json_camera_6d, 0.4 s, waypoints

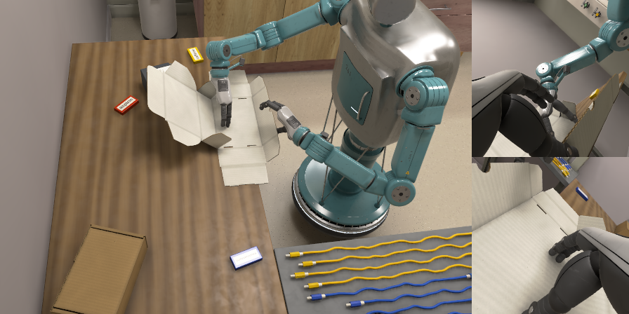R -42 -156 1575, -7 63 77, 14 77 -62, 91, tips 15 -8 124, 22 100 125, 3 97 124. L 114 -132 1485, -58 -6 81, 39 86 34, 75, tips 17 1 124, 22 -89 125, 4 -90 125. Base. Camera 1940, 6 -62 -79
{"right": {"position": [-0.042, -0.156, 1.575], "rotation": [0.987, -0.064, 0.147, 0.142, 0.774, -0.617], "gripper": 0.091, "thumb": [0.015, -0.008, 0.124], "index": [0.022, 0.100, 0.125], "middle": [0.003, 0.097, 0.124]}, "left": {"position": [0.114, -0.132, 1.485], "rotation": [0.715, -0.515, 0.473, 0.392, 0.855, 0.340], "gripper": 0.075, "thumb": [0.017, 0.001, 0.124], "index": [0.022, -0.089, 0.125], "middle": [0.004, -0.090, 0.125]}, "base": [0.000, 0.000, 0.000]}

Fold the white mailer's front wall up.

{"right": {"position": [-0.042, -0.148, 1.591], "rotation": [0.988, -0.075, 0.135, 0.143, 0.781, -0.608], "gripper": 0.088, "thumb": [0.015, -0.002, 0.125], "index": [0.022, 0.099, 0.125], "middle": [0.004, 0.103, 0.126]}, "left": {"position": [0.049, -0.128, 1.486], "rotation": [0.838, -0.347, 0.420, 0.399, 0.916, -0.039], "gripper": 0.066, "thumb": [0.014, -0.009, 0.125], "index": [0.022, -0.089, 0.125], "middle": [0.004, -0.090, 0.125]}, "base": [0.000, 0.000, 0.000]}
